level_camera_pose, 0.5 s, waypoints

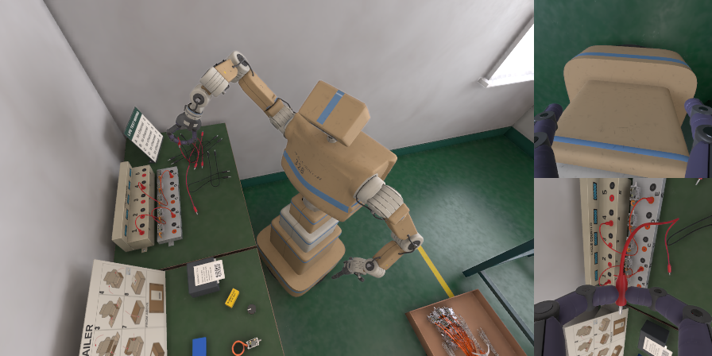R -341 722 719, -51 84 -18, 80 54 25, 5, tips 0 -12 130, 0 10 130. L 452 1388 436, -4 96 26, -74 15 -66, 126, tips 0 75 146, 0 -74 147. Base. Camera 1890, 2 80 61, 100 -2 0
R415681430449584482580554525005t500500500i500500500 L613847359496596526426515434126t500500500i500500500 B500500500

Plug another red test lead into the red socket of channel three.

R417653431435573480558565549000t500514490i500477483 L613847359496596527426515434126
